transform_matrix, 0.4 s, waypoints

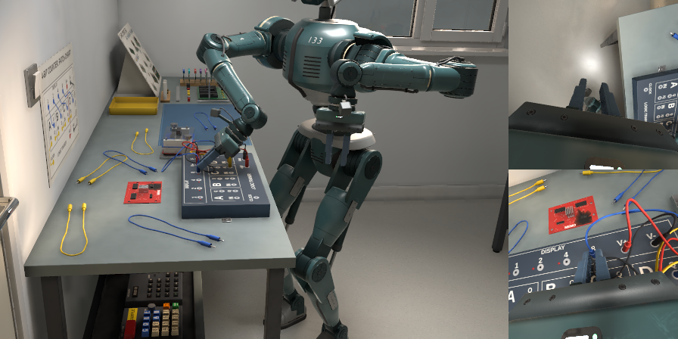R 506 22 66, 61 -37 -70, -52 -86 0, 10. L 385 434 185, 12 9 -99, 57 -82 -1, 26. Base. Camera 1305 1274 628, -58 -73 -36, -79 61 4
right matrix: 0.598 -0.515 0.614 0.506 -0.357 -0.857 -0.372 0.022 0.717 0.004 -0.697 0.066; gripper: 0.010
left matrix: 0.814 0.569 0.120 0.385 0.561 -0.823 0.094 0.434 0.152 -0.009 -0.988 0.185; gripper: 0.026
base: 0.000 0.000 0.000

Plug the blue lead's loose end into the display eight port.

right matrix: 0.599 -0.515 0.614 0.506 -0.357 -0.857 -0.372 0.022 0.717 0.004 -0.697 0.066; gripper: 0.026
